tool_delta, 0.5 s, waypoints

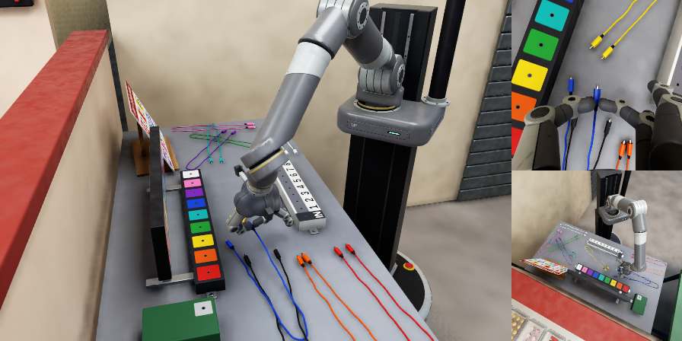R -18 671 914, -12 92 37, 88 -8 48, 4, tips 0 -15 159, 30 96 176, 0 13 160, -30 100 174. Base. Camera 1535, -1 48 88, 100 1 0

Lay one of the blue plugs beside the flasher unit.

R481568501463492553496t500520485i500499501m500470477r500498501 B500500500
